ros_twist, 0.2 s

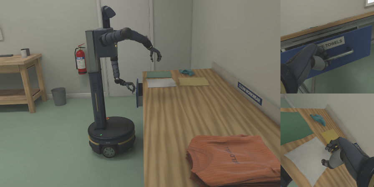R 515 -142 1032, 0 0 -100, 91 40 0, 38, tips 15 20 124, 21 73 125, 4 73 126, -13 74 122, -28 75 109. L 268 52 662, 45 -45 -77, -87 -3 -50, 0, tips 14 -41 123, 20 -58 125, 4 -49 124, -13 -50 121, -28 -52 109. Base. Camera 479 -2319 1490, -5 94 -34, 100 4 -4

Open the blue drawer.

right_twist: {linear: {x: 0.000, y: 0.000, z: 0.000}, angular: {x: 0.00, y: 0.00, z: 0.00}}
right_gripper: {position: 0.038}
right_thumb: {thumb_x: 0.000, thumb_y: 0.000, thumb_z: 0.000}
right_index: {index_x: 0.000, index_y: 0.000, index_z: 0.000}
right_middle: {middle_x: 0.000, middle_y: 0.000, middle_z: 0.000}
right_ring: {ring_x: 0.000, ring_y: 0.000, ring_z: 0.000}
right_little: {little_x: 0.000, little_y: 0.000, little_z: 0.000}
left_twist: {linear: {x: -0.070, y: -0.002, z: 0.001}, angular: {x: -0.01, y: 0.18, z: 0.01}}
left_gripper: {position: 0.000}
left_thumb: {thumb_x: 0.000, thumb_y: 0.000, thumb_z: 0.000}
left_index: {index_x: 0.000, index_y: 0.000, index_z: 0.000}
left_middle: {middle_x: 0.000, middle_y: 0.000, middle_z: 0.000}
left_ring: {ring_x: 0.000, ring_y: 0.000, ring_z: 0.000}
left_little: {little_x: 0.000, little_y: 0.000, little_z: 0.000}
cmd_vel: {linear: {x: 0.000, y: 0.000}, angular: {z: 0.00}}
